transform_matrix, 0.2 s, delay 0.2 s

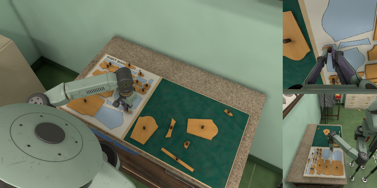R 548 143 50, -1 0 -100, 4 100 0, 11. Base. Camera 136 -262 1042, 44 34 -84, 59 -81 -2
matrix: -0.999 0.044 -0.006 0.548 0.044 0.999 0.002 0.143 0.006 0.002 -1.000 0.050; gripper: 0.011
base: 0.000 0.000 0.000

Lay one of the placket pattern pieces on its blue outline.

matrix: -0.999 0.045 0.003 0.548 0.045 0.999 0.004 0.143 -0.003 0.004 -1.000 0.039; gripper: 0.028
